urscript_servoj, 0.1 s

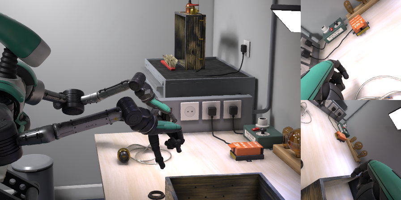R joints 99 86 -75 98 112 -51 -41, 578 -392 959, 33 1 -95, 69 68 25, 48, tips 15 4 125, 15 90 125, 7 43 74, -9 40 66, -21 39 59. L joints 73 33 -45 90 38 -89 42, 653 181 858, -7 -1 -100, -99 -11 7, 32, tips 16 -15 108, 15 -79 109, 6 -44 74, -10 -40 66, -21 -39 59. Torso joints 152. Camera 309 -1719 1455, 15 96 -24, 99 -16 0
servoj([1.7303, 1.5045, -1.3015, 1.7027, 1.9492, -0.8917, -0.7235]) # right
rq_move(128) # right
set_thumb([0.015, 0.004, 0.125]) # right
set_index([0.015, 0.090, 0.125]) # right
set_middle([0.007, 0.043, 0.074]) # right
set_ring([-0.009, 0.040, 0.066]) # right
set_little([-0.021, 0.039, 0.059]) # right
servoj([1.2733, 0.5820, -0.7908, 1.5694, 0.6686, -1.5561, 0.7294]) # left
rq_move(170) # left
set_thumb([0.016, -0.015, 0.108]) # left
set_index([0.015, -0.079, 0.109]) # left
set_middle([0.006, -0.044, 0.074]) # left
set_ring([-0.010, -0.040, 0.066]) # left
set_little([-0.021, -0.039, 0.059]) # left
set_torso([0.152])

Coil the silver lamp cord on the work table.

set_index([0.015, 0.089, 0.125]) # right
servoj([1.3179, 0.6136, -0.7423, 1.6094, 0.6948, -1.6691, 0.7656]) # left
set_thumb([0.015, -0.015, 0.109]) # left
set_index([0.015, -0.080, 0.109]) # left
set_little([-0.021, -0.040, 0.059]) # left
